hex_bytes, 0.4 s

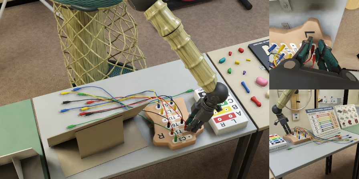R 216 1400 1040, -36 93 0, -2 0 -100, 20. Camera 1464, -2 74 67, 100 2 0

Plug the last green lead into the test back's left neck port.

7D46375B77E9A78797D29
